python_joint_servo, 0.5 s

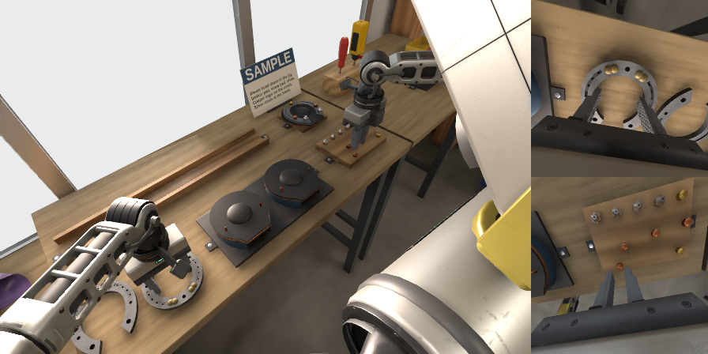R joints 88 59 -93 102 -92 86 -144, 445 -284 74, 0 0 -100, 12 -99 0, 19. L joints 83 63 -97 108 -97 78 51, 413 290 18, 0 0 -100, -9 100 0, 62. Torso joints 405. Base. Camera 62 246 582, 60 -35 -72, -56 -83 -6
right.servo_j([1.543, 1.024, -1.621, 1.777, -1.602, 1.500, -2.508])
right.gripper.move(0.019)
left.servo_j([1.452, 1.093, -1.699, 1.878, -1.696, 1.369, 0.889])
left.gripper.move(0.062)
torso.move(0.405)
base.move(0.000, 0.000, 0.000)

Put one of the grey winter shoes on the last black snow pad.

right.servo_j([1.544, 1.025, -1.620, 1.776, -1.600, 1.501, -2.510])
left.servo_j([1.605, 1.034, -1.609, 1.911, -1.559, 1.558, 0.682])
left.gripper.move(0.073)
torso.move(0.404)
